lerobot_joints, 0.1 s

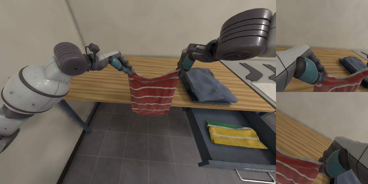R joints -19 121 58 134 60 -62 85, 651 -170 1068, 16 10 -98, 99 1 17, 0, tips 19 53 153, 32 63 155, 7 62 153. L joints 71 52 -28 133 56 -63 73, 649 87 1064, 11 -71 -70, -99 0 -16, 0, tips 18 -52 154, 29 -64 155, 5 -64 155. Torso joints 377. Base. Head 5 45. Camera 235 7 1329, 70 6 -71, 9 -100 0
{"right_j1.pos": -18.8, "right_j2.pos": 121.2, "right_j3.pos": 57.9, "right_j4.pos": 134.1, "right_j5.pos": 59.7, "right_j6.pos": -61.7, "right_j7.pos": 85.3, "right_grip.pos": 0, "right_thumb_x.pos": 18.6, "right_thumb_y.pos": 53.1, "right_thumb_z.pos": 152.7, "right_index_x.pos": 31.6, "right_index_y.pos": 63.4, "right_index_z.pos": 155.2, "right_middle_x.pos": 6.6, "right_middle_y.pos": 62.1, "right_middle_z.pos": 153.1, "left_j1.pos": 70.9, "left_j2.pos": 51.6, "left_j3.pos": -28.2, "left_j4.pos": 133.3, "left_j5.pos": 56.5, "left_j6.pos": -63.4, "left_j7.pos": 73.5, "left_grip.pos": 0, "left_thumb_x.pos": 18.5, "left_thumb_y.pos": -51.8, "left_thumb_z.pos": 154.0, "left_index_x.pos": 29.3, "left_index_y.pos": -63.9, "left_index_z.pos": 155.1, "left_middle_x.pos": 5.1, "left_middle_y.pos": -64.3, "left_middle_z.pos": 155.4, "t1.pos": 376.8, "forward.pos": 0.0, "left.pos": 0.0, "turn_left.pos": 0.0, "pan.pos": 5.0, "tilt.pos": 45.0}

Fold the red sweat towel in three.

{"right_j1.pos": -19.4, "right_j2.pos": 121.3, "right_j3.pos": 57.6, "right_j4.pos": 133.7, "right_j5.pos": 58.4, "right_j6.pos": -61.2, "right_j7.pos": 85.8, "right_grip.pos": 0, "right_thumb_x.pos": 24.9, "right_thumb_y.pos": 82.6, "right_thumb_z.pos": 140.3, "right_index_x.pos": 28.1, "right_index_y.pos": 41.0, "right_index_z.pos": 145.4, "right_middle_x.pos": 6.9, "right_middle_y.pos": 55.1, "right_middle_z.pos": 149.7, "left_j1.pos": 70.6, "left_j2.pos": 51.3, "left_j3.pos": -28.5, "left_j4.pos": 132.7, "left_j5.pos": 55.8, "left_j6.pos": -62.7, "left_j7.pos": 72.9, "left_grip.pos": 0, "left_thumb_x.pos": 24.8, "left_thumb_y.pos": -84.4, "left_thumb_z.pos": 140.3, "left_index_x.pos": 28.6, "left_index_y.pos": -42.7, "left_index_z.pos": 145.8, "left_middle_x.pos": 6.5, "left_middle_y.pos": -53.9, "left_middle_z.pos": 149.7, "t1.pos": 376.8, "forward.pos": 0.0, "left.pos": 0.0, "turn_left.pos": 0.0, "pan.pos": 5.0, "tilt.pos": 45.0}
